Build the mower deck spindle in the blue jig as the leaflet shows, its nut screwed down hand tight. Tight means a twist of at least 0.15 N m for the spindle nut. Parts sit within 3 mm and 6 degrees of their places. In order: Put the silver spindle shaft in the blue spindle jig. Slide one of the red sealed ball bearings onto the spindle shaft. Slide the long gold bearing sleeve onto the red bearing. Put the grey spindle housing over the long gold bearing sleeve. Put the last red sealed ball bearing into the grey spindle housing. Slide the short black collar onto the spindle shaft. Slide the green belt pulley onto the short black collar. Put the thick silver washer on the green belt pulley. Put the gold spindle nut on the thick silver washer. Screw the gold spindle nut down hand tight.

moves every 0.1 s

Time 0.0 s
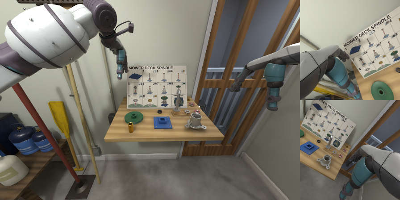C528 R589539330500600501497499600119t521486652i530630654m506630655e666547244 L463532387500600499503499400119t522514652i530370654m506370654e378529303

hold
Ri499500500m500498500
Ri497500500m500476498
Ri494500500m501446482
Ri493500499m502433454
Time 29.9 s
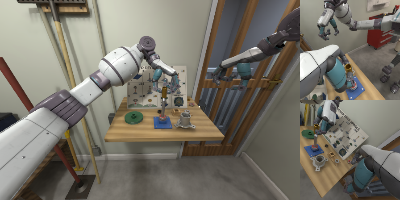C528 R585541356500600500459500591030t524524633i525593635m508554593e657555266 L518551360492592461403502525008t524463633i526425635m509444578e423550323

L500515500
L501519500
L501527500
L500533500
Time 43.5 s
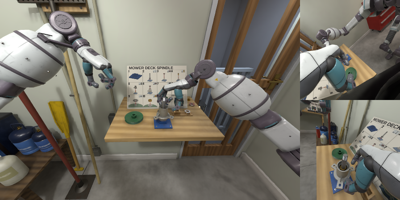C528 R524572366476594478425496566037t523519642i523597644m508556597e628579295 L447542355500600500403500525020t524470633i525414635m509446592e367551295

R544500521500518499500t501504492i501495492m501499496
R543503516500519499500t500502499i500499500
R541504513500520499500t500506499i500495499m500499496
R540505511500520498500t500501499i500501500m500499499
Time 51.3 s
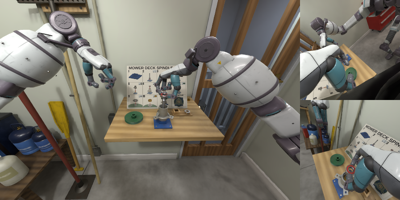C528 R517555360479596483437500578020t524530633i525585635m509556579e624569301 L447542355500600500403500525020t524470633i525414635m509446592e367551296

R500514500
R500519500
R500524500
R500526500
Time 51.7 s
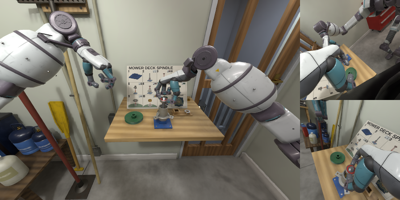C528 R517561360479596483437500578020t524530633i525585635m509556579e626573299 L447542355500600500403500525020t524470633i525414635m509446592e367551296

R500521500
R500514500t501505499i501494498
R500506500t500502499i500498499
Rt500499500i500501500
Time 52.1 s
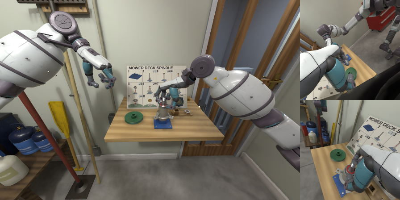C528 R517569360479596483437500578020t525530633i525585635m509556579e627577297 L447542355500600500403500525020t524470633i525414635m509446592e367551296

hold
Rt500498500
Ri500501500
Rt500496500i500503500
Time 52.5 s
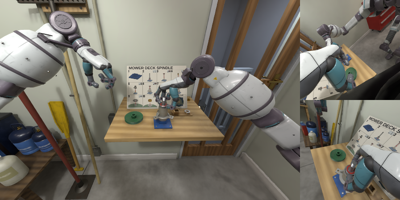C528 R517569360479596483437500578022t525529633i525586635m509556579e627577297 L447542355500600500403500525020t524470633i525414635m509446592e367551296

Rt500494501i499507500m500499504
Rt499493501i499508500m500500507
Rm500500507
Rt499496501i500501500m500500508
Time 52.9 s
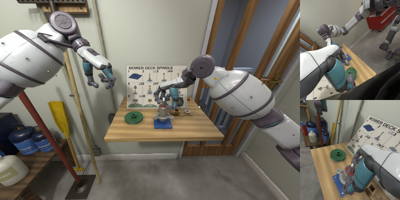C528 R517569360479596483437500578033t524522634i524594635m509555585e627577297 L447542355500600500403500525020t524470633i525414635m509446592e367551296

Rt500501499i500498500m500500506
Rt500502499m500499506
hold
Rt500501500
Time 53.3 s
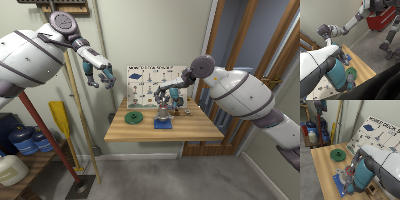C528 R517569360479596483437500578030t524523633i524592635m509554592e627577297 L447542355500600500403500525020t524470633i525414635m509446592e367551296

R501499501 Lt500502500i500498500
R505498504 L505503502500499500500t500503500
R512496507 L511507505499497500500
R525491510501502499500 L521513510497496500500t500501500
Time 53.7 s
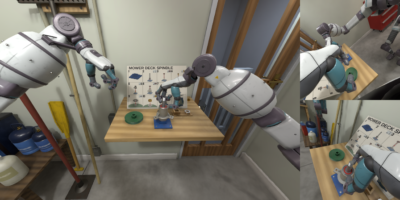C528 R520568362479596483437500578030t524523633i524592635m509554593e628576296 L450543356500600499403500522023t524472633i525412636m509446592e368551296

R538486511501503498500 L529519514496494500500
R548481507502505496500 L538524518496493500500e518507514
R553479502503506495500 L541527520496492500500
R554477496504507494500 L543527520496491499500
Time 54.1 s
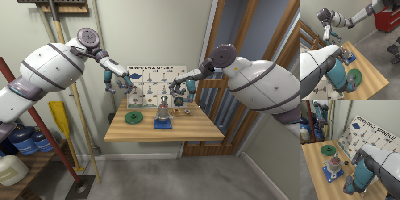C528 R539560364483598488444500583030t524523633i524592635m509554593e636570290 L465553363500600492401501512023t524472633i525412636m509446592e375554302

R554477492503508494500 L543527520496491499500
R553477490503508494500 L543528520496491500500
R553478490503508493500 L543528520496491500500e526509515
R553478490504508493500 L544528520496491499500e526508514
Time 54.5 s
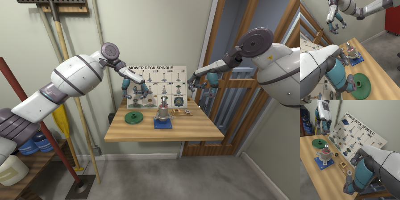C528 R559552361489599493452501588030t524523633i524592635m509554593e647563279 L481563370501599486400501501023t524472633i525412636m509446592e386559309

R553478490504508493500 L543528521496491499500
R549479491503508494500 L543528520496491499500
R543482492502507495500 L543528521496491500500
R532486494502505496500 L543529521496491500500
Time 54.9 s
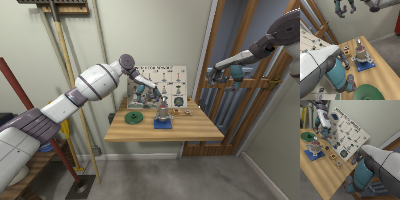C528 R579544357497600499462500593030t524523633i524592635m509554593e655556268 L499574378503598479401501489023t524472633i525412636m509446592e399563315

R521492496501503497500 L542530520496491500500e531508511
R509497499 L537528517497492499500e526508508
R503499500500501499500 L529525514498494499500
L519520509499496499500
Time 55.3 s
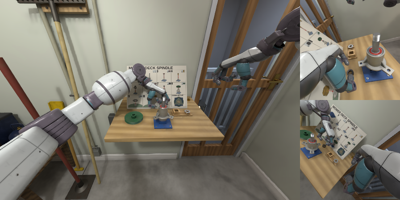C528 R585542356500600500465500594030t524523633i524592635m509554593e657555265 L515587385506596473403500477023t524472633i525412636m509446592e411566318

L510514505
L504507501501499500500
hold
hold
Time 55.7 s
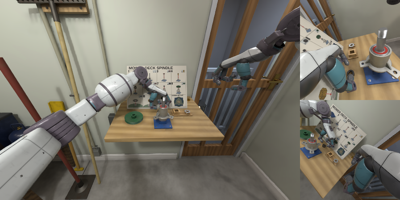C528 R585542356500600500466500594030t524523633i524592635m509554593e657555265 L517589386506596473403500476023t524472633i525412636m509446592e413568319

hold
L500504501
L499508501
L499514501
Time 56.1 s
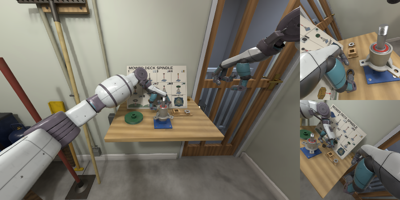C528 R585542356500600500466500594030t524523633i524592635m509554593e657555265 L516592386507596474403500476023t524472633i525412636m509446592e413569318

L499516501
L500515501
L500511500
hold
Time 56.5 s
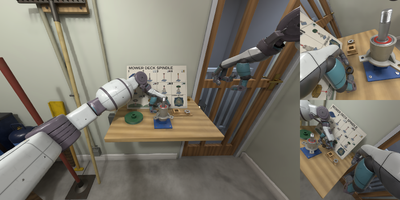C528 R585542356500600500466500594030t524523633i524592635m509554593e657555265 L516597386507596474403500476023t524472633i525412635m509446592e413572318

L500503499
Lt500498500i500502500
Lt500495500i500505500
hold
Li501505500
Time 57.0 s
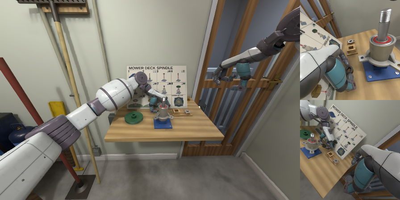C528 R585542356500600500466500594030t524523633i524592635m509554593e657555266 L516597386507596474403500476018t525469633i525416635m509446592e413572318

Li501504500
Li500504500
Lt499498501i500504501
Lt500501500i499500500
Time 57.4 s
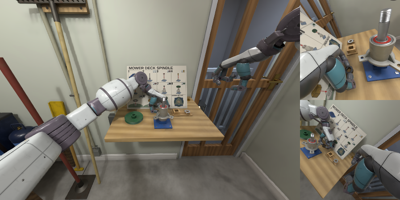C528 R585542356500600500466500594030t524523633i524592635m509554593e657555266 L516597386506596474403500476014t524467633i526420635m509446592e413572318

Lt500498499i500502499m500500499
Lt500496499i501504498m500501496
Lt500494499i501505498
Lm500500496
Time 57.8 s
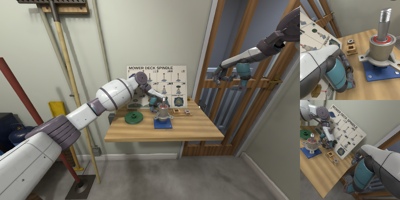C528 R585542356500600500466500594030t524523633i524592635m509554593e657555266 L516597386506596474403500476012t525466632i526420635m509446589e413572318

Lt500494499i501507498m500500496
Lm500500496
Lm500500496
L501501500m500500496
